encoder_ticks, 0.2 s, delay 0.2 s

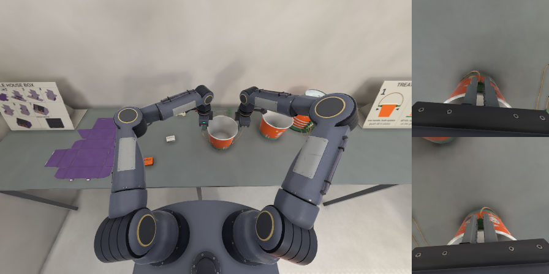R joints 16 53 31 79 -49 65 -58, 563 -193 137, 0 1 -100, -100 1 0, 10. L joints 7 77 61 67 -78 86 -36, 570 8 138, 0 0 -100, 100 -2 0, 10. Torso joints 573. Base. Head 0 54. Camera 47 -1 777, 58 0 -81, 0 -100 0
2230,2646,2398,2947,1485,2788,1387,10,2124,2923,2745,2810,1165,3026,1635,10,573,0,0,2048,2047,2667

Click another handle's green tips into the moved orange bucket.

2230,2645,2396,2946,1483,2790,1388,26,2125,2922,2743,2810,1163,3028,1634,30,573,0,0,2048,2048,2667
